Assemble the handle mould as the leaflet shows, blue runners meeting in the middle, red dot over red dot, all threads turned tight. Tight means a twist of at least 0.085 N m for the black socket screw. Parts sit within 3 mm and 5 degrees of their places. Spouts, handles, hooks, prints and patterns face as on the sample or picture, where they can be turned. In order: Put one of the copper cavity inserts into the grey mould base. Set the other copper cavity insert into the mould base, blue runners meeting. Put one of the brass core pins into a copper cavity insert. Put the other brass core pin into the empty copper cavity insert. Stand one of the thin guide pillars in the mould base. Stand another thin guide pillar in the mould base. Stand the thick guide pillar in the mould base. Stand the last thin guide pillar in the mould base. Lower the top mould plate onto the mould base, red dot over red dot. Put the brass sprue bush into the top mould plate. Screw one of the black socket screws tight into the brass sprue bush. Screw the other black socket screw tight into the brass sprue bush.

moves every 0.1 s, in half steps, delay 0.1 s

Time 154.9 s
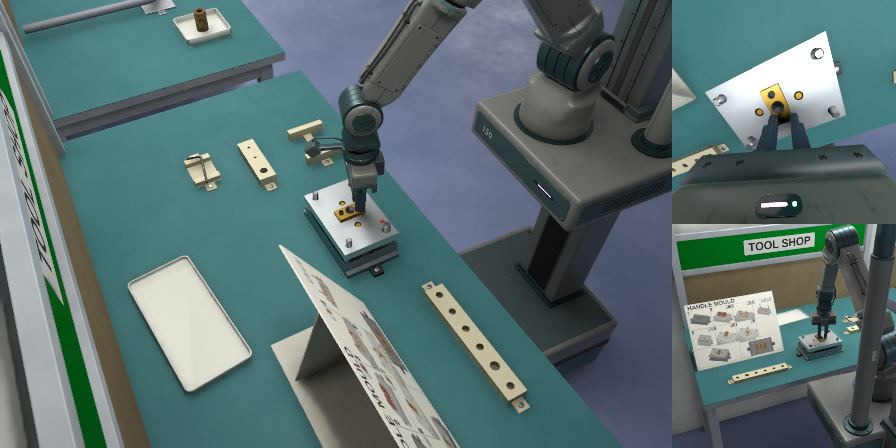C549 R510715454500600500476501597018e563587464

R502500499499382502500
R499500502500384500500
R499500502500384500500
R500500500500384500500
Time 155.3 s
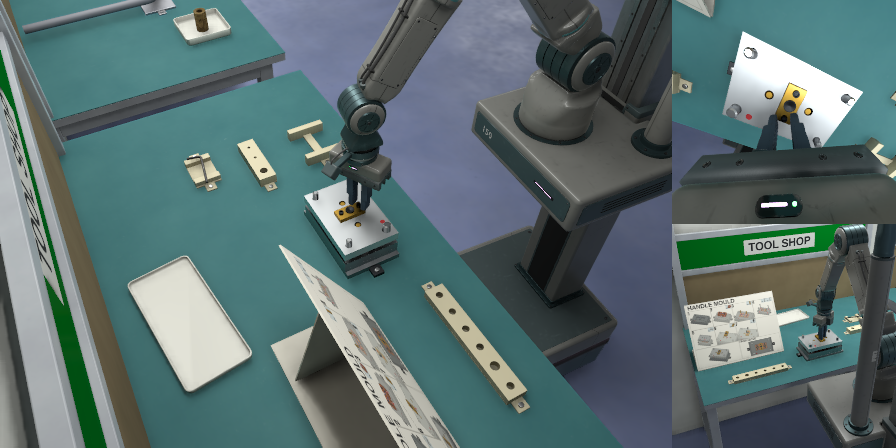C549 R511715454500600500412500547018e560586471

R500500500499384502500
R500500500499384502500
R500500500500384500500
R500500500500384500500e484504533
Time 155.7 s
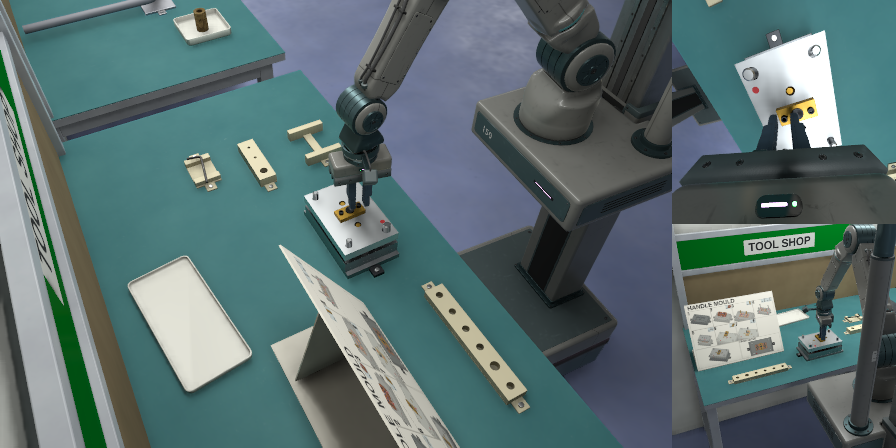C549 R511716454500600500406500466018e557586479

R500500500500384500500
R502502501500384500500
R499502502500384500500
R499500502498384501500
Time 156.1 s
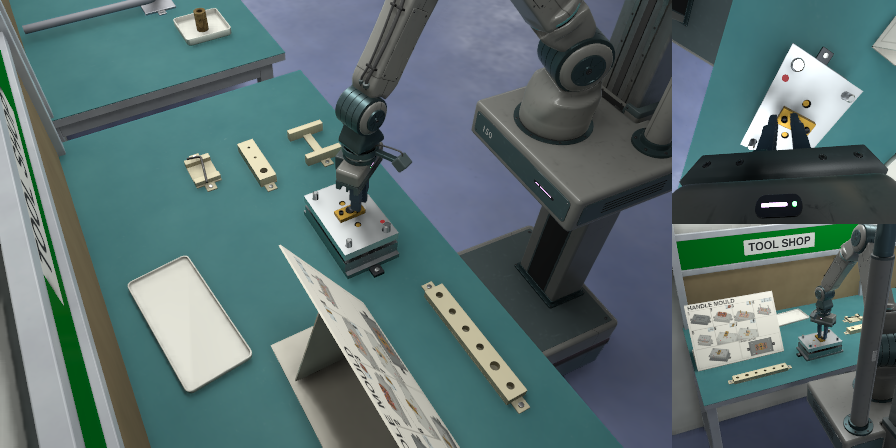C549 R511716454500600500463501407018e553588487

R500500500498382501500
R502500501500390500500
R500500500500430500500
hold
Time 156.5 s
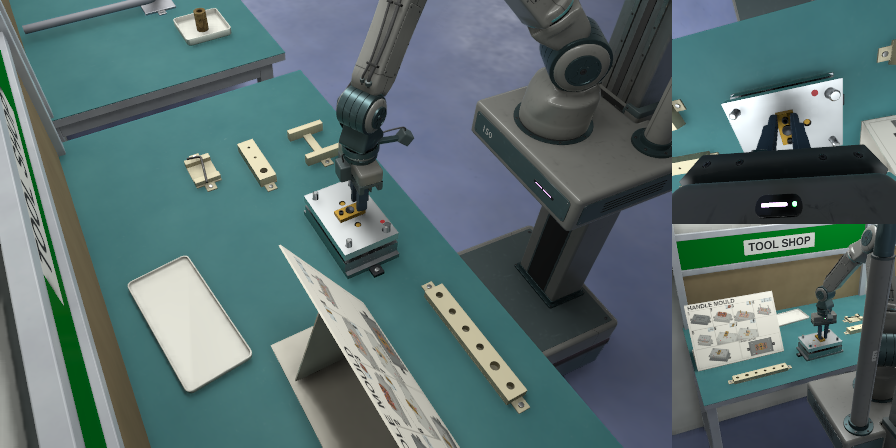C549 R511716454500600500543500410018e549590496

R500500500500496500500
R501500498500500500482
hold
R500500500
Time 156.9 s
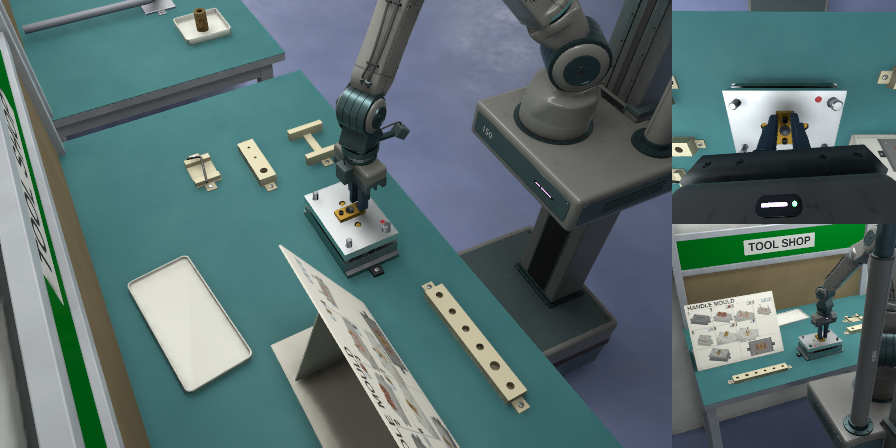C549 R511716454500600500554500416009e549591497

hold
hold
hold
R500500500500546500500
R500500500500592500500
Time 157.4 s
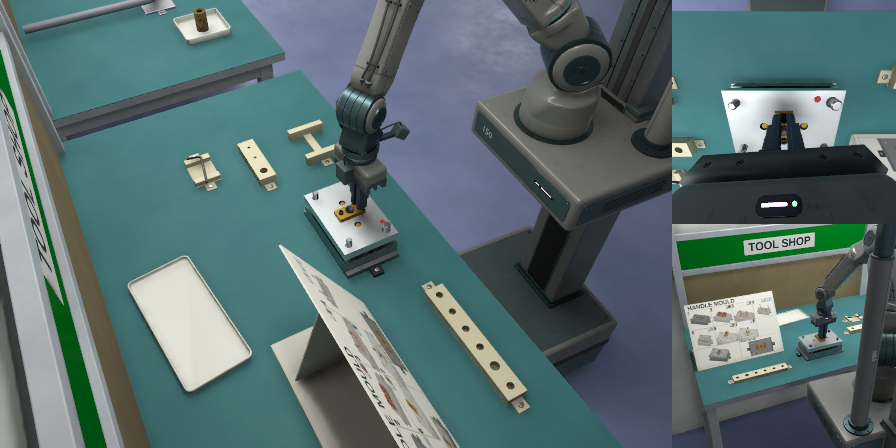C549 R511716454500600500551500414008e549591497

R500500500500612500500e520486454
R500500500501614498500
R499500502501614498500
R499500502501614498500
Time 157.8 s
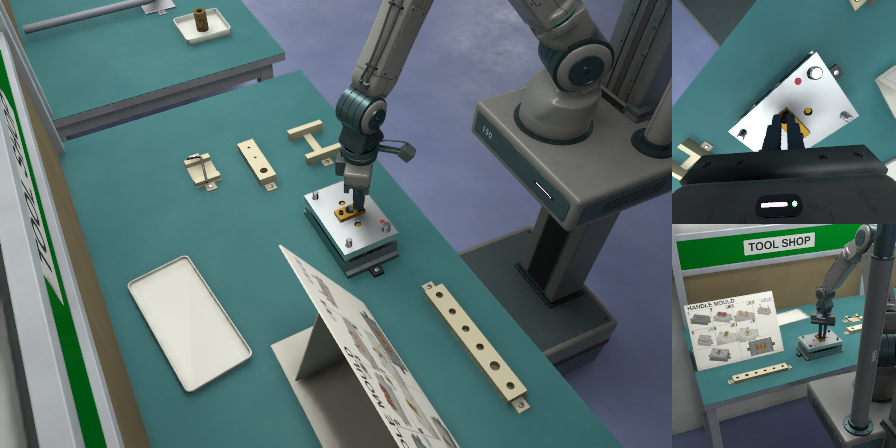C549 R511716453501600499474500403008e552588489

R499500502502614499500
R499500502502614499500
R501500502502614499500
R501500502500614500500
